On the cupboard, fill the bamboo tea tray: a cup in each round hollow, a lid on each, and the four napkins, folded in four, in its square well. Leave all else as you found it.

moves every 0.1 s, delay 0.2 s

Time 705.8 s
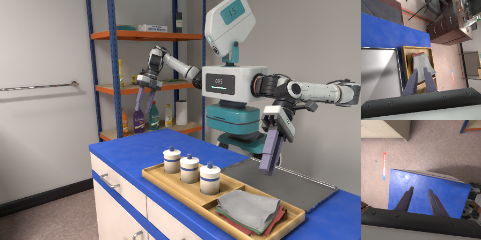C515 R452577576473594479574535558050e471505665 L558584410461571442442432455020e651543482

L507492508
hold
hold
hold
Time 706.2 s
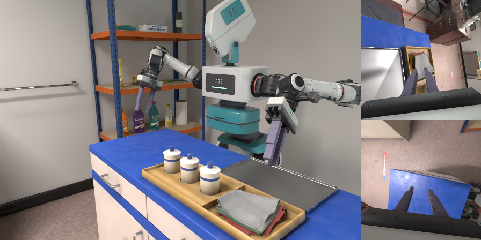C515 R452577576473594479574535558050e471505665 L562579414460571442442432455024e655544485

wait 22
R502494502500500499516 L505492507500500500521
R504488504500500499531 L511484513500500500540
R505486505500500500500e502500503 L513481516500500500540e509508508
R506487505501500500540e504496504 L513482516501500500540
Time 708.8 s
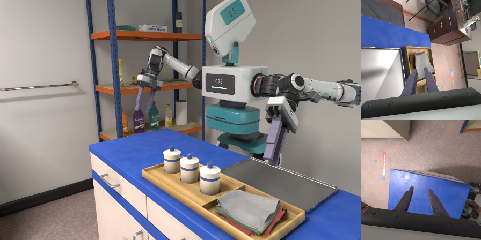C515 R453576576473594479574534558050e471505665 L562578415461571442442432455024e656544486

R505487504500500500539e505494504 L512482516501500500540
R505486504500500500533 L513483516500500500540
R505487504 L513483515500500500540
R505487504500500500515 L513483515501500500540
